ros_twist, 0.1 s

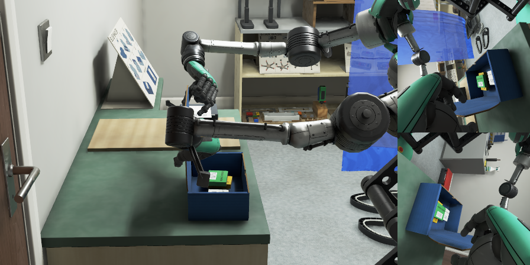R 595 -179 175, 43 62 -66, -82 57 1, 20, tips 15 21 124, 15 70 125, 6 43 74, -10 40 66, -21 39 59. L 604 160 174, 40 -64 -66, 84 54 -2, 22, tips 15 -21 124, 15 -72 125, 6 -44 74, -10 -40 66, -21 -39 59. Base. Camera 592 1365 682, -1 -94 -35, -100 1 -1

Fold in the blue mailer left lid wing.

right_twist: {linear: {x: 0.014, y: 0.029, z: -0.028}, angular: {x: -0.02, y: -0.02, z: 0.04}}
right_gripper: {position: 0.020}
right_thumb: {thumb_x: 0.000, thumb_y: 0.000, thumb_z: 0.000}
right_index: {index_x: 0.000, index_y: 0.011, index_z: 0.003}
right_middle: {middle_x: 0.000, middle_y: 0.000, middle_z: 0.000}
right_ring: {ring_x: 0.000, ring_y: 0.000, ring_z: 0.000}
right_little: {little_x: 0.000, little_y: 0.000, little_z: 0.000}
left_twist: {linear: {x: 0.014, y: -0.022, z: -0.026}, angular: {x: 0.00, y: 0.02, z: -0.02}}
left_gripper: {position: 0.018}
left_thumb: {thumb_x: 0.000, thumb_y: -0.021, thumb_z: 0.002}
left_index: {index_x: 0.000, index_y: 0.014, index_z: 0.002}
left_middle: {middle_x: 0.000, middle_y: 0.000, middle_z: 0.000}
left_ring: {ring_x: 0.000, ring_y: 0.000, ring_z: 0.000}
left_little: {little_x: 0.000, little_y: 0.000, little_z: 0.000}
cmd_vel: {linear: {x: 0.000, y: 0.000}, angular: {z: 0.00}}
